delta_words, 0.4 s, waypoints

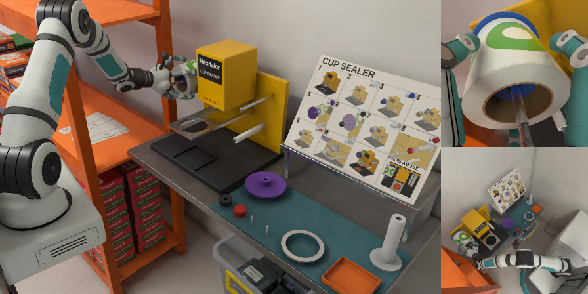R -140 568 1376, 75 26 61, 0 92 -40, 132, tips 0 -74 147, 70 -23 147, 44 60 146, -44 60 147, -70 -23 147. Base. Camera 1619, 0 53 85, 100 0 0

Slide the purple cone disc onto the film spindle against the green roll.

R left 33 up 2 near 34 tipaway 0 close 11t500506500i493503500m495494500r504495500l505502500 B500500500
